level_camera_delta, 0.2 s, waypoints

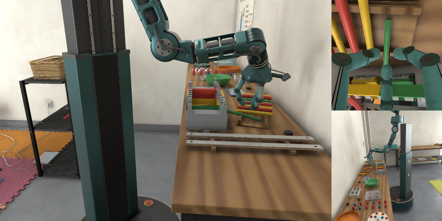R 302 278 864, -6 98 19, -77 7 -63, 26, tips 0 -21 152, 18 11 152, -18 10 152. Base. Camera 355, 0 33 94, 100 1 0

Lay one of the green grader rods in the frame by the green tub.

R504502496507525506500t500500500i500500500m500500500 B500500500
